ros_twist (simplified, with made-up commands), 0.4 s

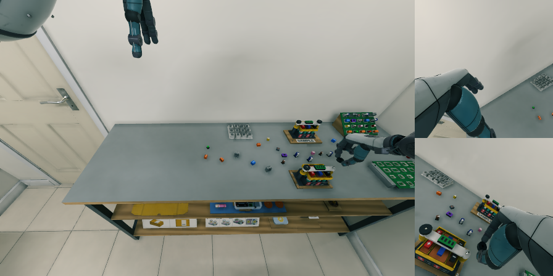R 572 -587 141, 1 -1 -100, 100 -3 1, 10, tips 21 37 153, 23 79 155, 9 55 79. L 655 160 553, 0 0 -100, -100 0 0, 119, tips 21 14 152, 30 -130 154, 6 -130 154. Base. Camera 186 -1 648, 72 -1 -70, -2 -100 0

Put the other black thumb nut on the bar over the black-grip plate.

right_twist: {linear: {x: -0.036, y: 0.044, z: -0.007}, angular: {x: 0.00, y: -0.01, z: 0.04}}
right_gripper: {position: 0.000}
right_thumb: {thumb_x: 0.000, thumb_y: 0.000, thumb_z: 0.000}
right_index: {index_x: 0.000, index_y: 0.000, index_z: 0.000}
right_middle: {middle_x: 0.000, middle_y: 0.000, middle_z: 0.000}
left_twist: {linear: {x: 0.000, y: 0.000, z: 0.000}, angular: {x: 0.00, y: 0.00, z: 0.00}}
left_gripper: {position: 0.119}
left_thumb: {thumb_x: 0.000, thumb_y: 0.000, thumb_z: 0.000}
left_index: {index_x: 0.000, index_y: 0.000, index_z: 0.000}
left_middle: {middle_x: 0.000, middle_y: 0.000, middle_z: 0.000}
cmd_vel: {linear: {x: 0.000, y: 0.000}, angular: {z: 0.000}}
